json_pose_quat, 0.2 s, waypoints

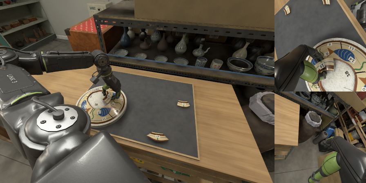R 332 -353 363, 0 0 -100, 100 0 0, 96, tips 15 -12 123, 21 106 124, 4 106 125, -13 107 122, -28 104 102. L 272 485 105, -28 36 -89, -57 68 46, 31, tips 15 -25 124, 24 -70 125, 7 -71 125, -10 -42 56, -22 -41 51. Base. Head 46 46. Camera 76 58 592, 49 50 -72, 71 -70 0
{"right": {"position": [0.332, -0.353, 0.363], "rotation": [0.000, -0.707, -0.707, 0.000], "gripper": 0.096, "thumb": [0.015, -0.012, 0.123], "index": [0.021, 0.106, 0.124], "middle": [0.004, 0.106, 0.125], "ring": [-0.013, 0.107, 0.122], "little": [-0.028, 0.104, 0.102]}, "left": {"position": [0.272, 0.485, 0.105], "rotation": [0.073, 0.331, -0.914, -0.223], "gripper": 0.031, "thumb": [0.015, -0.025, 0.124], "index": [0.024, -0.070, 0.125], "middle": [0.007, -0.071, 0.125], "ring": [-0.010, -0.042, 0.056], "little": [-0.022, -0.041, 0.051]}, "base": [0.000, 0.000, 0.000], "head": [0.795, 0.800]}

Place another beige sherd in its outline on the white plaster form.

{"right": {"rotation": [0.001, -0.707, -0.707, 0.000]}, "left": {"position": [0.272, 0.486, 0.104], "rotation": [0.072, 0.331, -0.914, -0.223], "gripper": 0.016, "thumb": [0.016, -0.036, 0.122], "index": [0.023, -0.066, 0.124], "middle": [0.006, -0.066, 0.123], "ring": [-0.010, -0.043, 0.056], "little": [-0.021, -0.041, 0.051]}, "head": [0.793, 0.800]}
